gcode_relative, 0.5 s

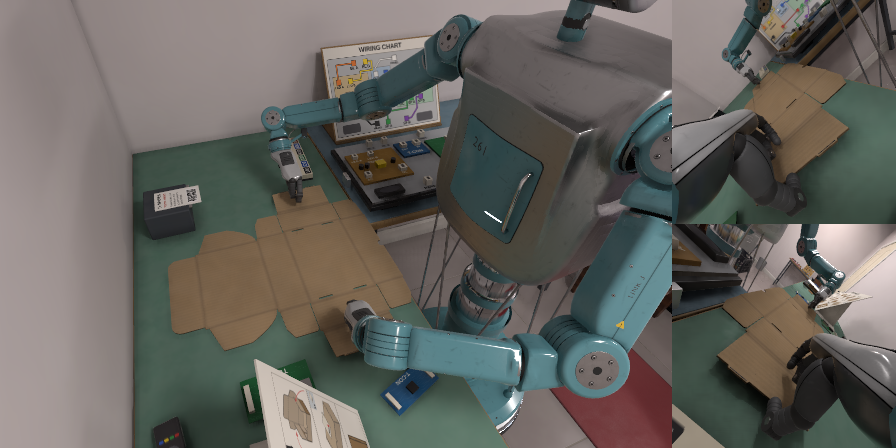R 414 -406 12, 1 10 -99, 5 99 10, 32, tips 17 14 108, 16 78 108, 6 44 74. L 438 81 11, 0 -10 -99, 5 99 -10, 32, tips 16 -14 108, 16 -78 108, 6 -44 74. Base. Camera 662 467 728, -29 -68 -67, -92 39 1

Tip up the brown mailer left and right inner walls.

T1 G91 G1 X-0.1 Y0.6 Z2.1 A0.0 B0.0 C0.0 S15.7
T1 M100 (thumb) -1.8 2.3 -1.7
T2 G91 G1 X-0.2 Y-0.7 Z2.8 A0.0 B0.0 C0.0 S29.3
T2 M100 (thumb) 0.0 -1.0 -0.1
